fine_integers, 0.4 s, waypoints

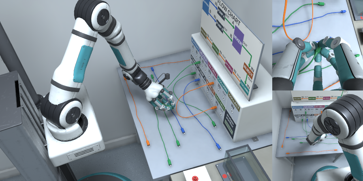R 514 81 89, 51 -52 -68, -84 -48 -26, 10, tips 0 -13 145, 17 -6 146, 7 10 144, -7 12 145, -13 -5 145. Camera 163 -771 1170, 16 68 -72, 94 -33 -10
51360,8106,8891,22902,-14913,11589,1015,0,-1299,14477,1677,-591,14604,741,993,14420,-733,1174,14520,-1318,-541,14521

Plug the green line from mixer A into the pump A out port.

63185,16343,7201,27719,-9849,12109,0,0,-999,14342,693,-280,14082,352,509,14107,-341,395,14094,-539,-148,14098
